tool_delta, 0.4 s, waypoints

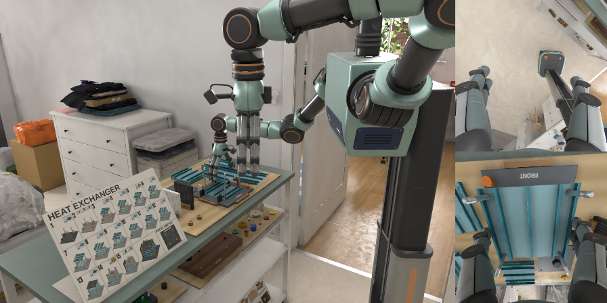R -45 638 1518, 0 100 0, -58 0 -82, 126, tips 0 -74 146, 12 71 147, -12 70 147. L 36 244 668, 0 100 0, 8 0 100, 126, tips 0 75 145, 12 -74 147, -12 -74 147. Base. Camera 759, -1 33 94, 100 3 0

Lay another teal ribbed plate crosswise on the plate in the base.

R500500570500500500488t500517505i500487504m500485504 L500500500 B500499500
